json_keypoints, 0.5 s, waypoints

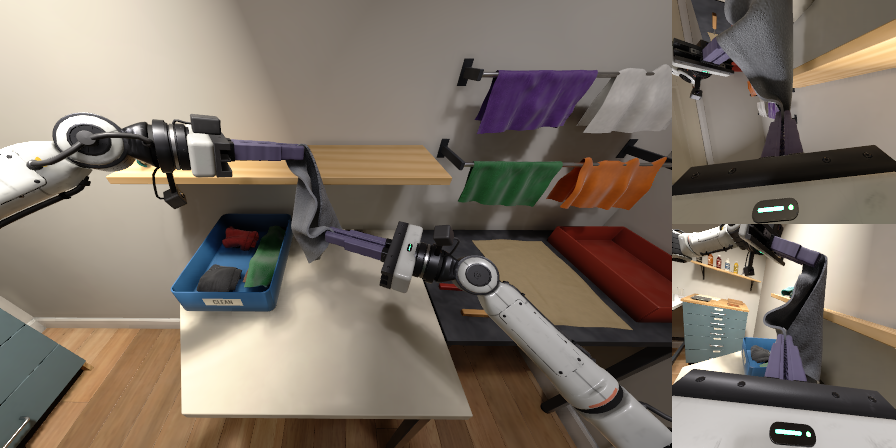R 508 5 274, 41 91 -2, 91 -41 11, 3. L 563 73 429, 49 -85 -21, 86 51 -5, 3. Base. Head 0 38. Camera 156 0 576, 79 0 -61, 0 -100 0
{"right": {"points": [458.1, -103.7, 276.3, 497.5, 10.1, 272.5, 518.2, 0.7, 274.9]}, "left": {"points": [504.5, 175.2, 454.0, 572.6, 79.2, 428.0, 552.9, 67.6, 429.3]}, "base": [0.0, 0.0, 0.000], "head": [-0.002, 0.659]}

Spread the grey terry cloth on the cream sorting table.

{"right": {"points": [462.3, -114.1, 281.5, 501.7, -0.7, 271.6, 520.1, -8.7, 274.2]}, "left": {"points": [498.7, 176.6, 436.1, 570.3, 81.5, 417.6, 554.3, 70.3, 424.8]}}
